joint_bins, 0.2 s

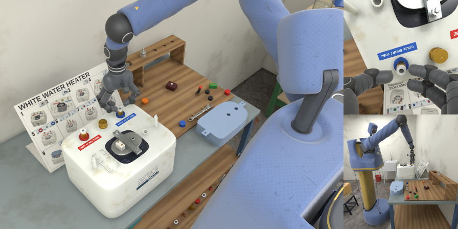R joints 118 17 -115 109 -67 19 107, 695 12 241, 1 -1 -100, 29 96 -1, 25, tips 0 -25 158, 15 23 160, -15 23 160. Torso joints 704. Base. Camera -84 528 1113, 50 -52 -70, -67 -74 7

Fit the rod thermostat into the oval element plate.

130 129 130 128 126 131 127 43 128 128 128 128 128 128 128 128 128 128 128 128 128
